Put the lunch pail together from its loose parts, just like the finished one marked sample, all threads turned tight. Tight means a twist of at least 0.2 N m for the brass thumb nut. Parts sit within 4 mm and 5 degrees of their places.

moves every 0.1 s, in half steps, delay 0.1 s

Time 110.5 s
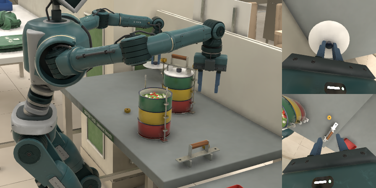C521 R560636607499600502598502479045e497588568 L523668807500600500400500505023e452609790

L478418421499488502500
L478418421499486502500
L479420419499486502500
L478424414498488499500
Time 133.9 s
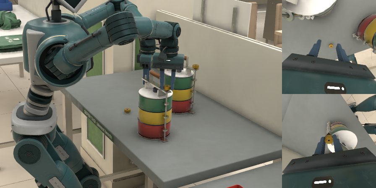C521 R526642629499600502401498514026e486572566 L510659701500600500480500402051e476585765

hold
R501504498499500502510
R501504498499500502508
hold
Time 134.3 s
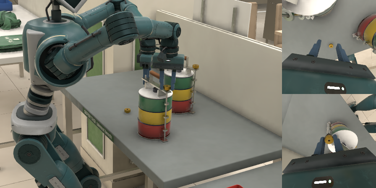C521 R526642629498600502401498515033e486572566 L510659701500600500480500402051e476585765

hold
R499498502500492500500
R500498500500454500500
R500500500500414500500e505512493
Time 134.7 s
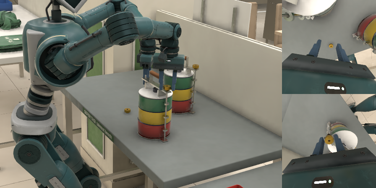C521 R526642629498600502400498509034e487572566 L510659701500600500480500402051e476585765

R500500500500394500500
R500500500500390500500
R500500500502390501500
R500502500502388501500e505518493
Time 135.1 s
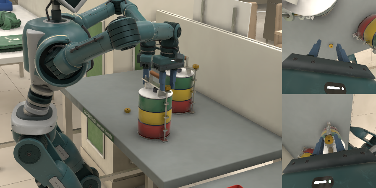C521 R526642629498600501422499438034e488575564 L510659701500600500480500402051e476585765

R500500500501388498500
R500500500501390498500
R500500500500390500500
R500502500502390501500
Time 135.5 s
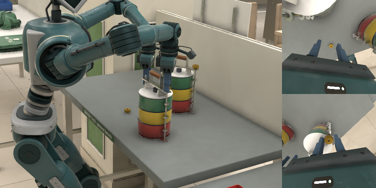C521 R526642628498600502491501400034e489580563 L510659701500600500480500402051e476585765

R499500502502390501500e503510497
R500500500501388498500
R500500500501388498500
R500502500500390500500
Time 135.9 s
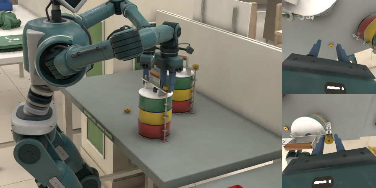C521 R526642628498600502566502425034e490583562 L510659701500600500480500402051e476585765

R502500501500390500500
R500500500500390500500e503512497
R500500500502390501500
R500500500502388501500
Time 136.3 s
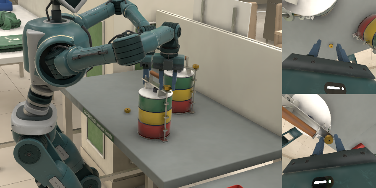C521 R526642628498600502600502496034e492586561 L510659701500600500480500402051e476585765

R500500500500388500500e503508499
R500500500501390498500
R499500502501390498500
R500500500500390500500
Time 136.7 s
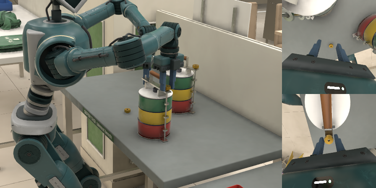C521 R526642628498600502572500569034e492589561 L510659701500600500480500402051e476585765

R500500500500388500500e504512500
R500500500500388500500
R500500500500390500500
R500500500500390500500e502506501
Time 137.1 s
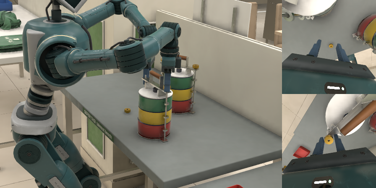C521 R526642629498600502499498600034e493592561 L510659701500600500480500402051e476585765

R500500500500390500500
R499500502500396500500
R500500500500434500500
hold
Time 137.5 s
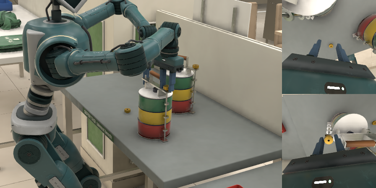C521 R526642629498600502431497572034e494594561 L510659701500600500480500402051e476585765

R500500500500496500500
R500502500500500500466
hold
R500500500
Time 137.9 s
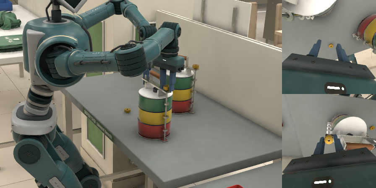C521 R526642628498600502428498569027e494594561 L510659701500600500480500402051e476585765

hold
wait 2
R500500500500544500500
R500500500500590500500e497488501
R500500500500610500500
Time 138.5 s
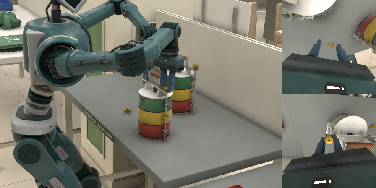C521 R526642628498600502436498577026e494594561 L510659701500600500480500402051e476585765

R500500500500610500500
R500500500499610502500e496486500
R500500500499612502500
R500500500500612500500
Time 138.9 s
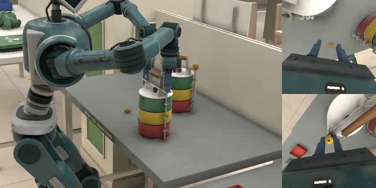C521 R526642628498600502511499599026e493592561 L510659701500600500480500402051e476585765

R500500500500610500500
R499500502499610502500e497484503
R499500502499612502500
R499500502499612502500
